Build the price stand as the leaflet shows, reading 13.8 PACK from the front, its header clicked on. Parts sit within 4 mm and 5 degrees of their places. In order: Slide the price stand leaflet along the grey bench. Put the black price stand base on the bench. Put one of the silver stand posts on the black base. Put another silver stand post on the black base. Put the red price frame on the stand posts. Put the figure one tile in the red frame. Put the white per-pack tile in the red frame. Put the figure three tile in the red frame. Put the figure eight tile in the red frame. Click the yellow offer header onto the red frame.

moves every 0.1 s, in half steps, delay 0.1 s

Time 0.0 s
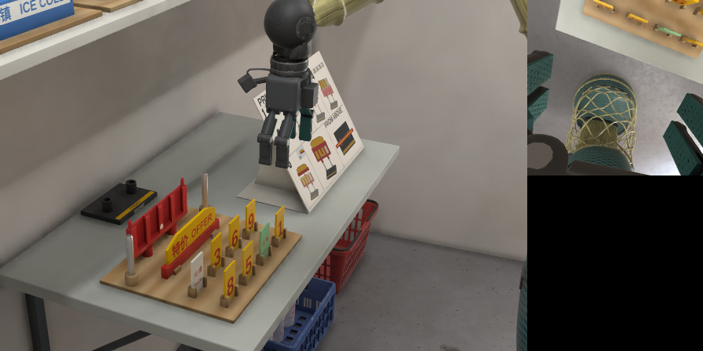C526 R510633553500600500536500593112e611545612

hold
R501500498
R503500495 B502500499
R507500494 B504500498
R509500493 B506500496
R514500492500498500500 B507500495
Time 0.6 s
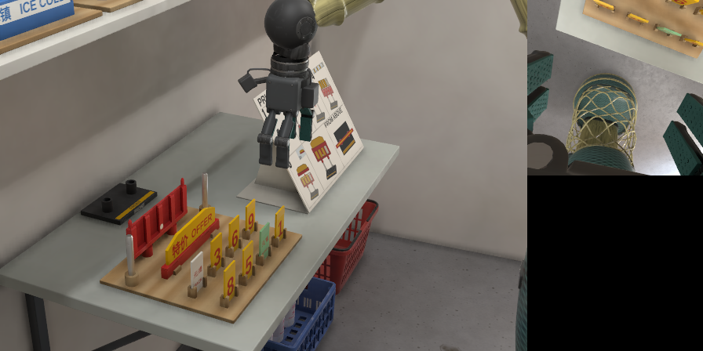C526 R510633553500600500537500593112e611544612

R517498487 B509500495
R518498482 B510500494
R517500480500498500500 B512500493
R520500477 B513500492
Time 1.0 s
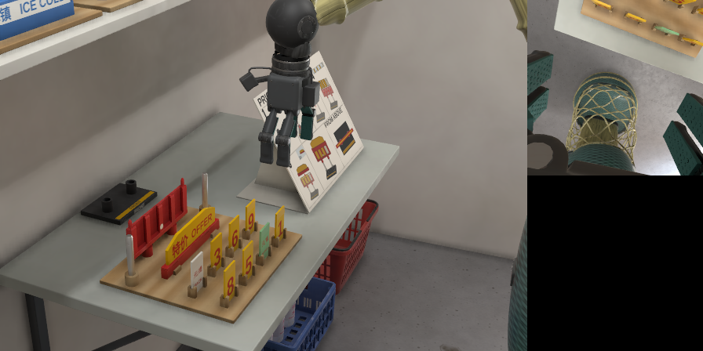C526 R510632554500600501537500593112e611543613

R522500476500498500500 B514500491
R523500474500496500500e507496496 B515500491
R524500471e505496496 B516500491
R524500469499496498500 B516500490
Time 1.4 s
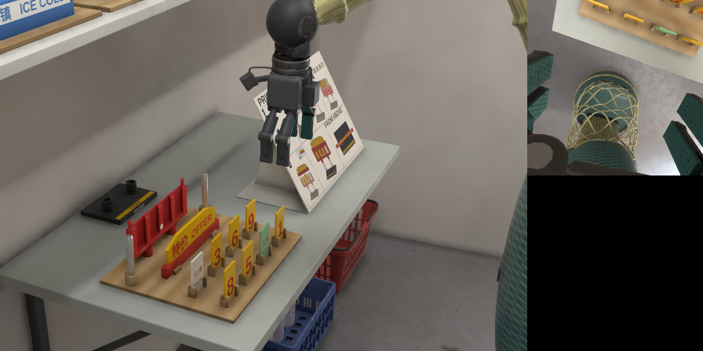C526 R510633555499600501537500593112e609541615

R525500468 B516500490
R527500467500496500500 B516500490
R525500468500496500500 B516500490
R523500468500496500500 B516500491
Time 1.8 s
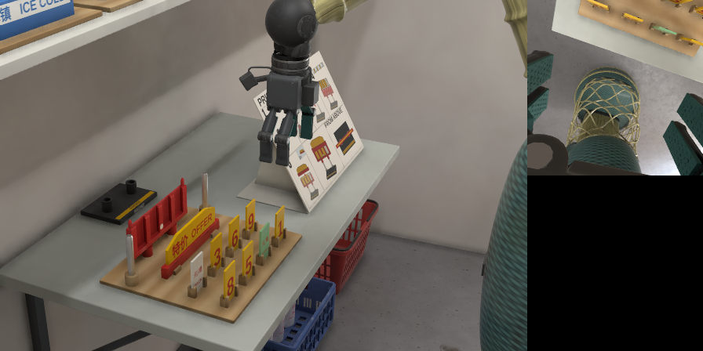C526 R510633556500600501538499593112e608540616

R520500469 B515500491
R521500471500496500500 B514500492
R522498472 B513500492
R518498476499498498500e502500499 B512500493
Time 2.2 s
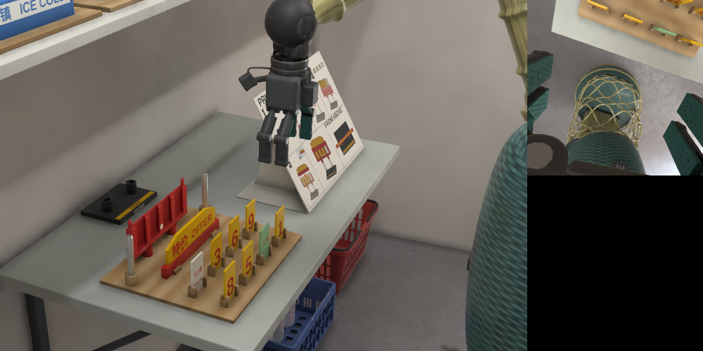C526 R510633555500600501538499593112e607538617

R514500477499498498500 B510500494
R511500478498496501500 B509500495
R511498480 B507500496
R509500485500498500500 B505500497
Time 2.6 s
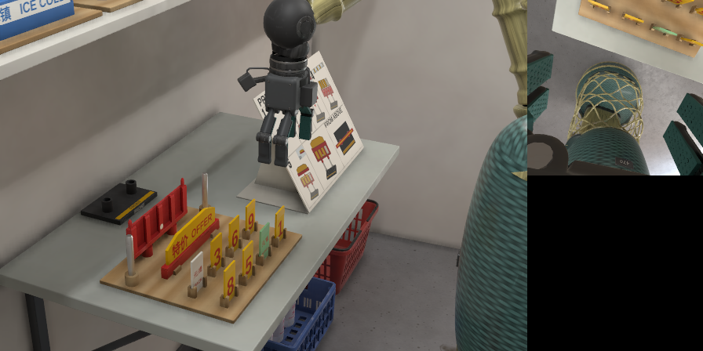C526 R510633555500600500538500593112e605538619

R506500489 B504500498
R501500493500498500500
R500500496
R501500493
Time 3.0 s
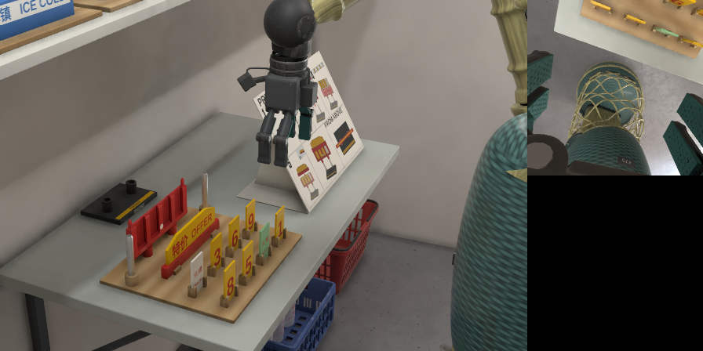C526 R509633555500600500537500593112e604537619

R500500496
hold
hold
hold
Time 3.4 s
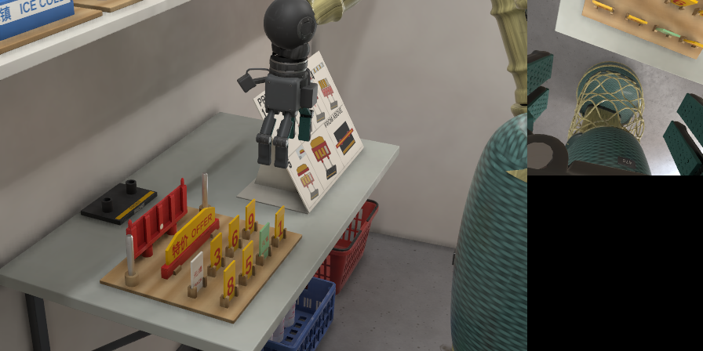C526 R509633554500600500537500593112e604537618

hold
hold
hold
R507508512500506500500
R514516527500512500500e513500516
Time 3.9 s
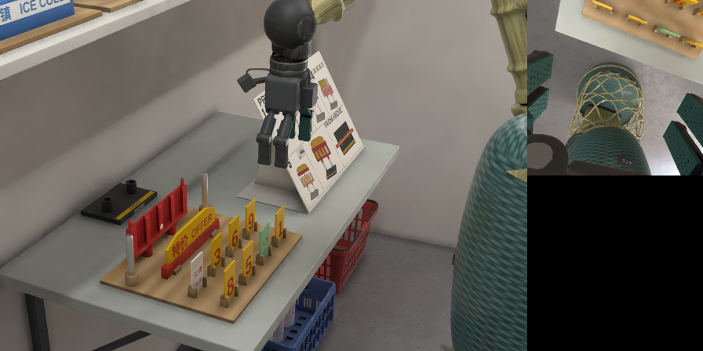C526 R509633554500600500537500593112e604537618

R523528549500520500500e513510551
R531540569500528500500e523510560
R539548581500532500500e540500544
R541548581500534500500e539504551
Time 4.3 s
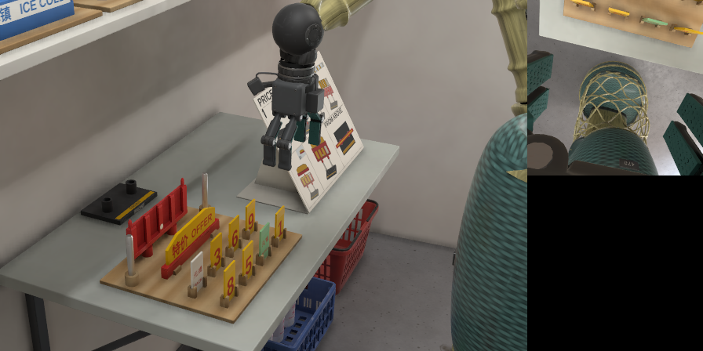C526 R514639564500600500550500587112e608538627

R541548581500536500500e534512564
R538552586500536500500e537510552
R540550585502534499500e544502531
R542546580502534499500
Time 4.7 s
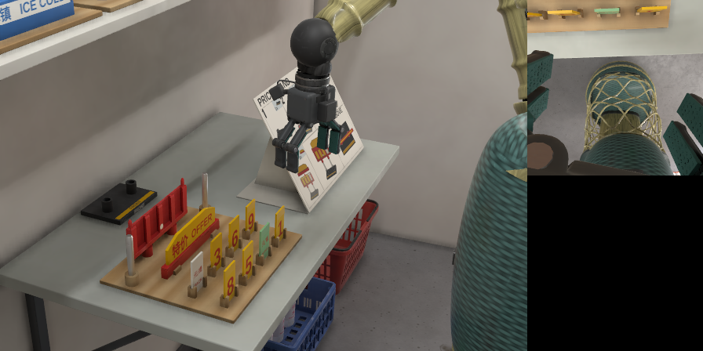C526 R523650583499600499571501570112e616540638

R539548583502534499500
R538550586502534499500e537498517
R538550586502536499500e534502518
R539548583500536500500
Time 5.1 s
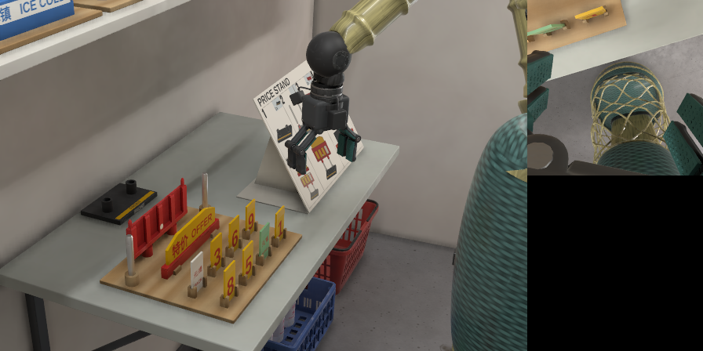C526 R532661601500600500587500549112e625540643

R539548583502534499500
R540548583502534499500e522498506
R537550582502534499500e519502509
R538550584502534499500e515502509
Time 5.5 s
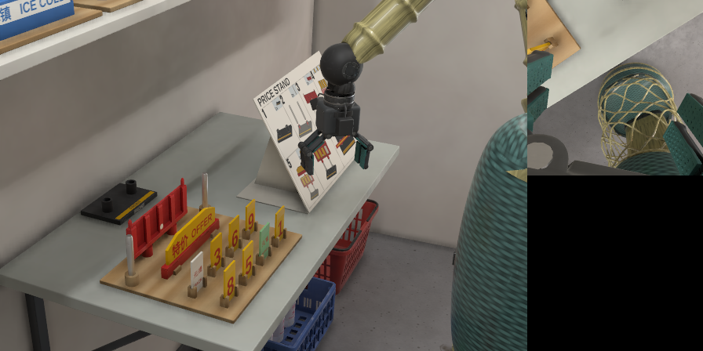C526 R540672619500600499597500524112e632541647

R539550583502536499500e511502506
R539548583502536499500e507500506
R540550583502534499500e502502506
R539550583502534499500e499504507
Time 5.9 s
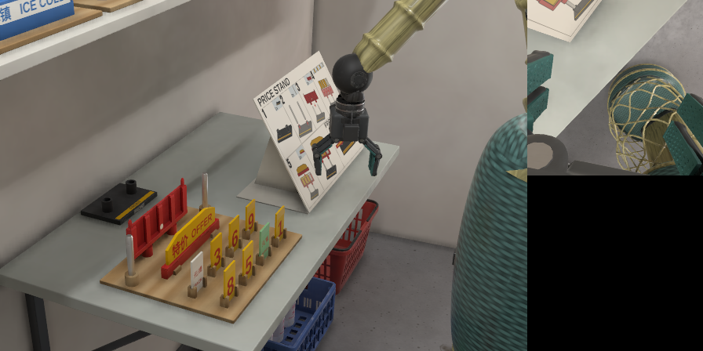C526 R549683638500600499600500498112e635542650

R539550583502536499500e491504504
R538550584504536498500e480500498
R538550584504534498500
R538548584503530501500
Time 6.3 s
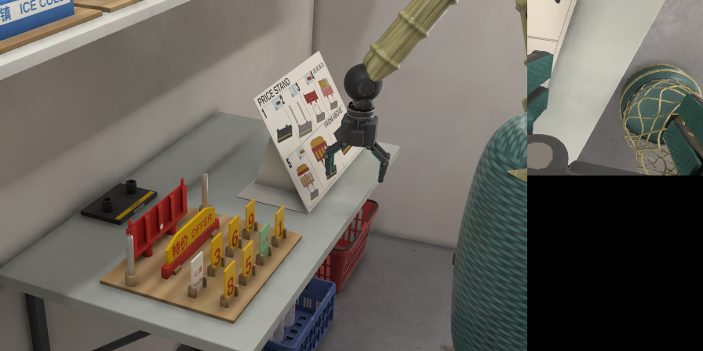C526 R559696658500600499595499468112e633544654

R537548582503516501500
R535544577e498524538
R524532557502500499500e502520532
R516520537e500512520
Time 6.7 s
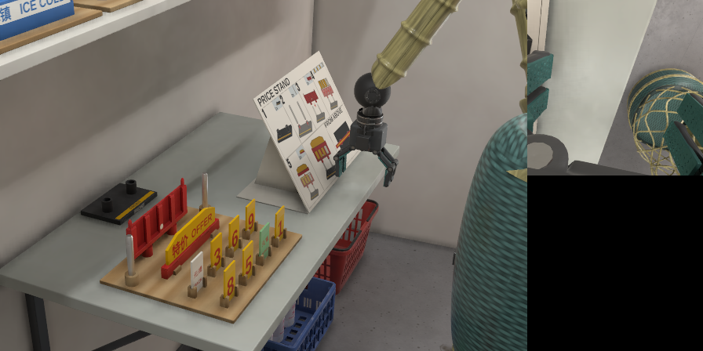C526 R566705674500600499591500458112e633548660

R507508517e495504504
Re495500498
hold
hold
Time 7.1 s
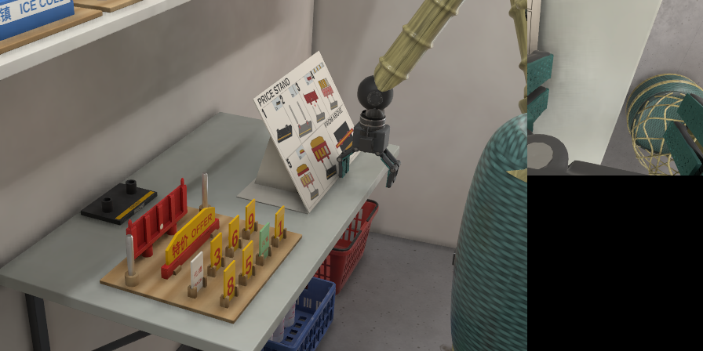C526 R568708678500600499591500458112e633550663

R496506502
R493510503
R489512505
R487512505
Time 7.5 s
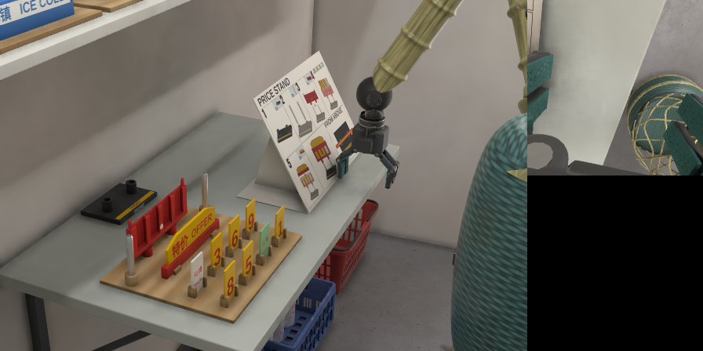C526 R568709679500600500591500458112e631551663

R483508507
R482502508
R482500508e491508508
R482500508e491508508
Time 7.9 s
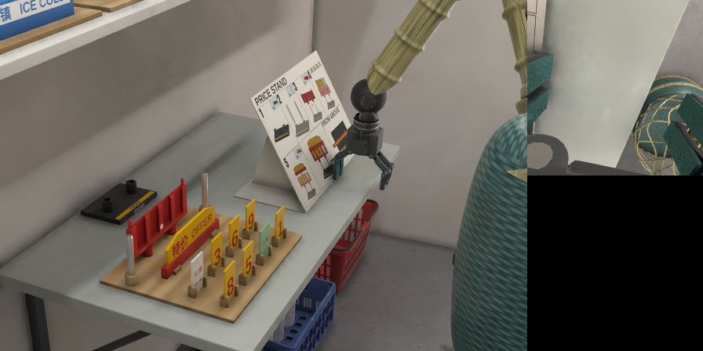C526 R564711680500600500591500458112e628552665

R482500508e491508508
R482500508e490508507
R480500509e490508507
R480500509e490508507
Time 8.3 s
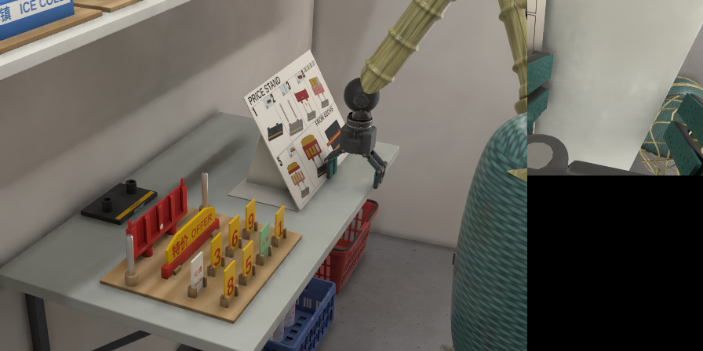C526 R560711682500600500591500458112e626553666

R483500507e492508506
R485500506e493506505
Re495504504
hold
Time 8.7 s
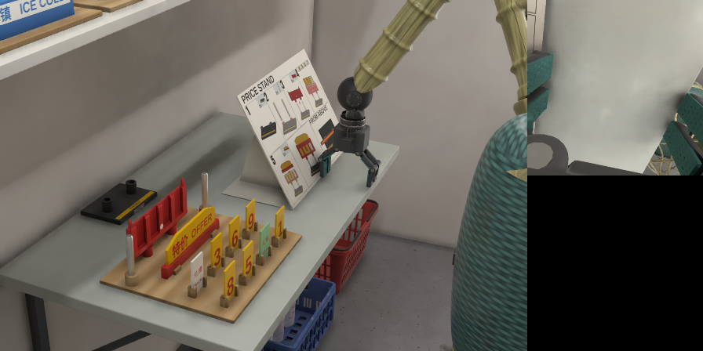C526 R556711684500600500591500458112e624555667

R500500500
hold
R501498497
R505486491
R509472481e521482483
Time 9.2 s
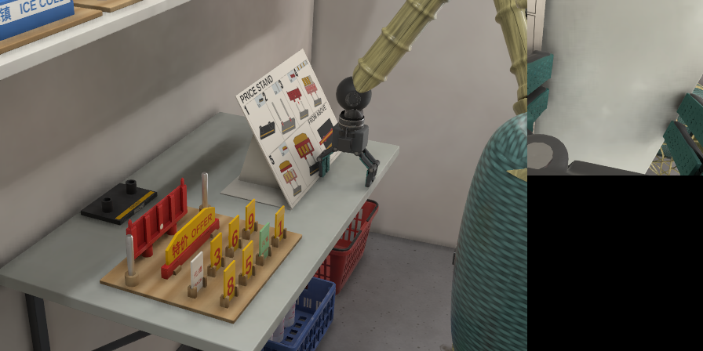C526 R556711684500600500591500458112e624555667

R499458457e518472466
R483450433e507468454
R467452416e491468447
R456458410e478472448
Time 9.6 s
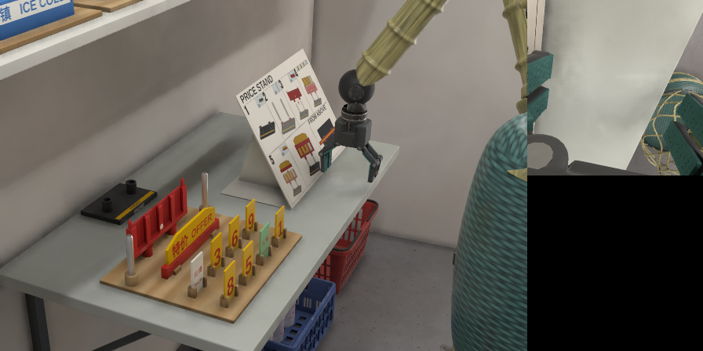C526 R556703675500600500591500458112e627549660

R451462410e473476451
R447462411e472480453
R444462413e472484455
R440462415e471486458
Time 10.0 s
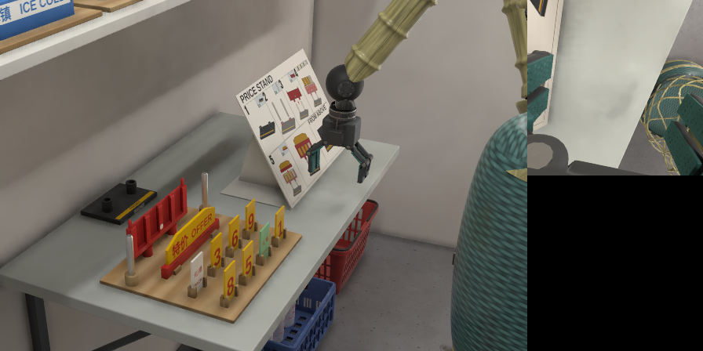C526 R545694656500600501591500458112e622543648

R435464419e468490461
R431464423e463494464
R421466431e458500468
R413468443e451506477
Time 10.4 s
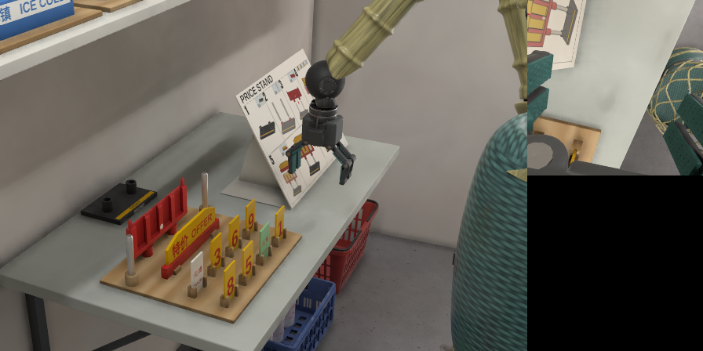C526 R532686638500600501591500458112e614540637

R402472463e444514487
R395474482498498501500e439522495
R393480499e436530503
R394484510e434534508
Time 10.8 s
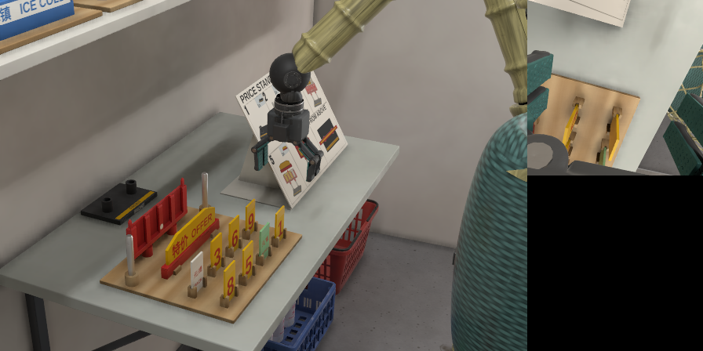C526 R511679629500600500591500459112e602543633

R393488519e433538511
R394492525501500502500e430542510
R394496527e430546510
R394500527e430550508
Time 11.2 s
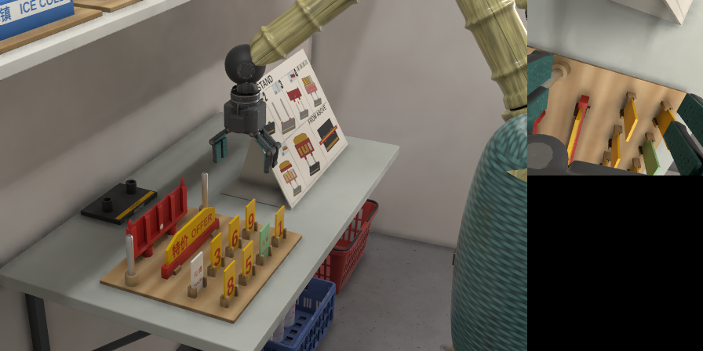C526 R488677633501600500591499459112e587551635

R394504527e426554505
R394508525e425558503
R394514525e423564502
R395520523e421572499
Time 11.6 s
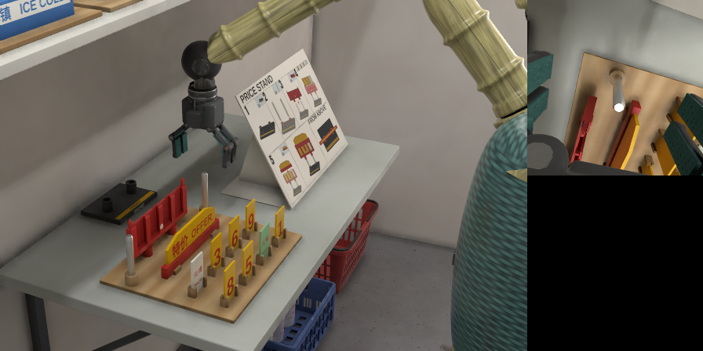C526 R465677638501600500591499459112e571563636

R396528520e422578496
R397536518e421586492
R400544514e422594490
R405554512
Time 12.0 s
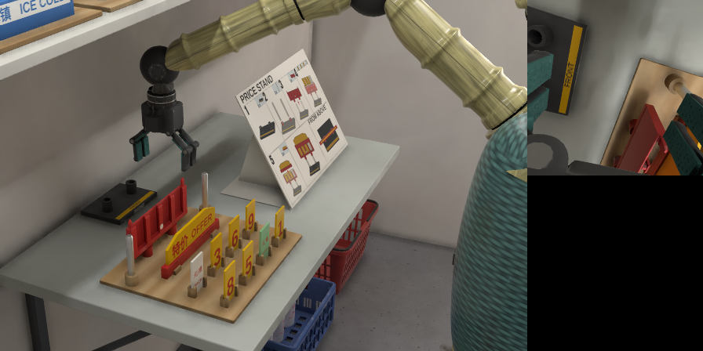C526 R442682643501600500591499459112e553580635

R415562510
R426564505
R447552503
R467536503
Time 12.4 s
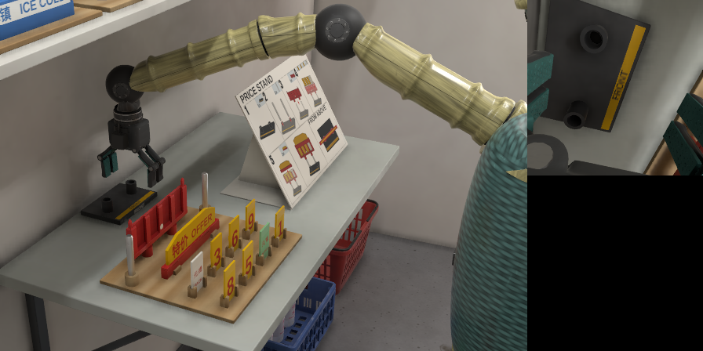C526 R423695644501600500591499459112e538603632

R486516502
R496506500
hold
hold
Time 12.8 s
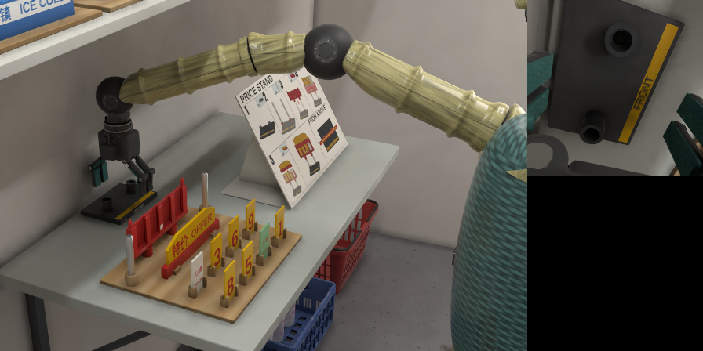C526 R419700644500600500591500459112e534610630

R496506502
R493516503
R489528505500502500500
R489536505
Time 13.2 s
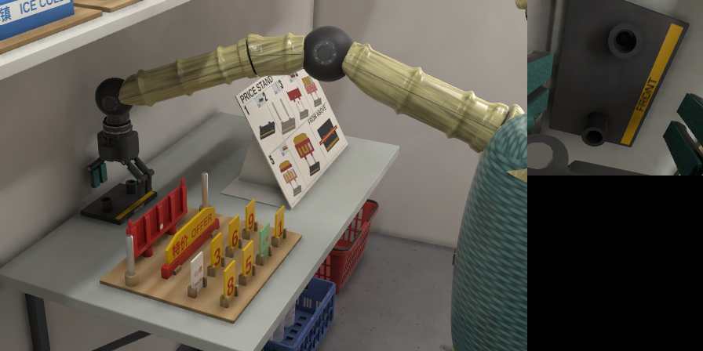C526 R418701645500600500591500459112e533612630

R493530503
R498522501
hold
R499502498
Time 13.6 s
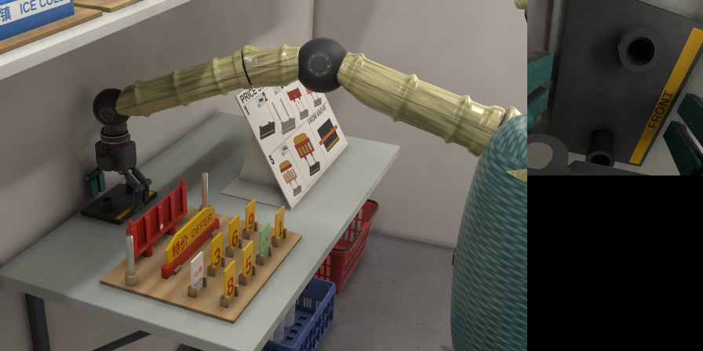C526 R416708646500600500591500458112e531618630

hold
hold
R502500499
R502504499
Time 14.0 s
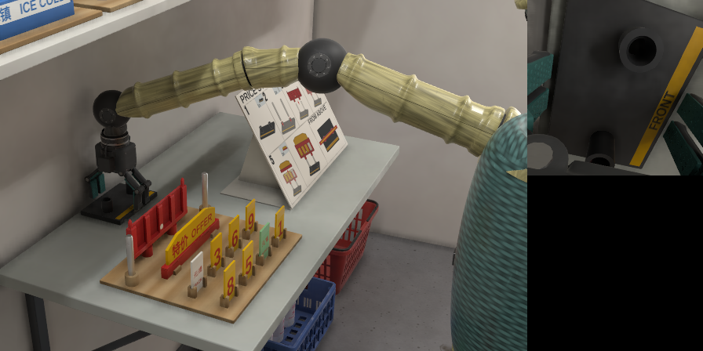C526 R416708645500600500591500458112e531618630

R502508499
R500510500
R500510500
R500510500
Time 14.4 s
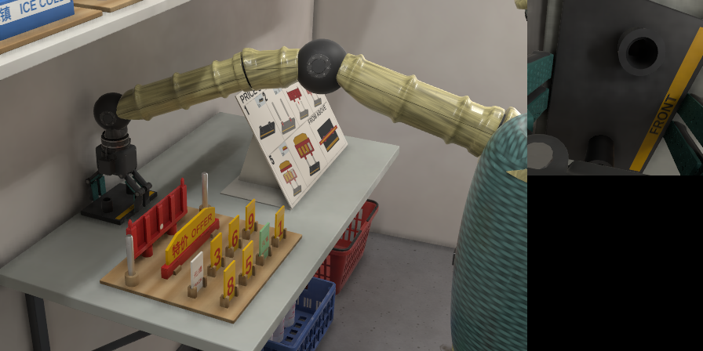C526 R416710645500600500591500458112e531618630

R500512500
R499512498
R500498500
R500492500
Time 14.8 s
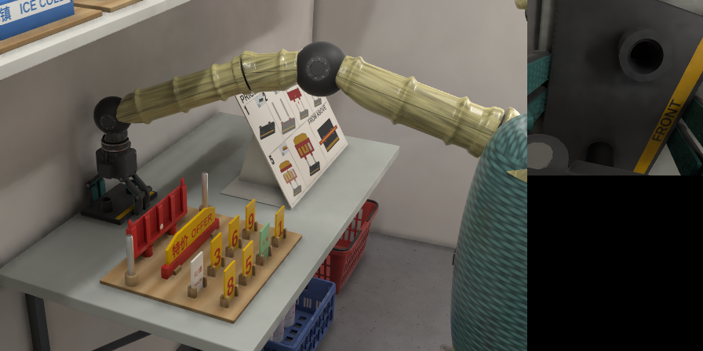C526 R416712645500600500591500459112e531620630

hold
hold
hold
hold
R502494499
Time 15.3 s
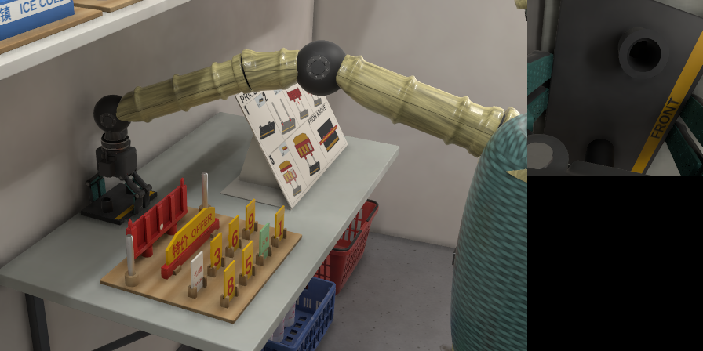C526 R416711645500600500591500459112e531619630

R502488499500502500500
R499484498
R499486498
hold
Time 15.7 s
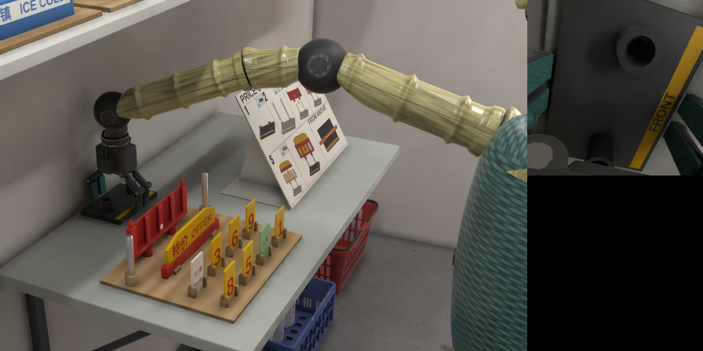C526 R416709645500600500591500458112e531618630

hold
hold
R500502500
R500504500
R500508500
